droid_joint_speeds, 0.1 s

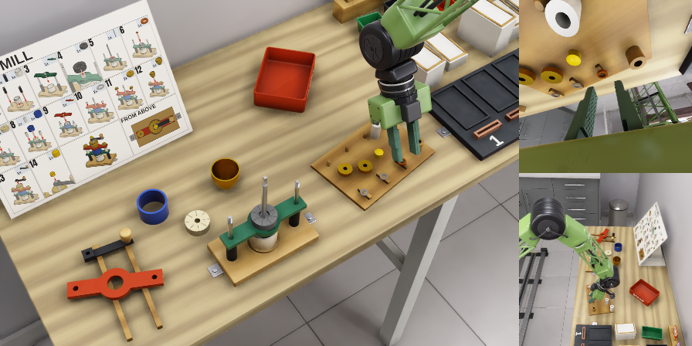R joints 17 49 103 8 55 9, 739 -181 42, -39 25 -89, -54 -84 0, 30. Torso joints 664. Base. Camera 576 704 1099, 30 -53 -79, -87 -50 1

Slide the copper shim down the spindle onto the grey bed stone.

[0.01, 0.07, 0.00, 0.00, -0.07, -0.02, 0.71, 0.001, 0.000, 0.000, 0.00]
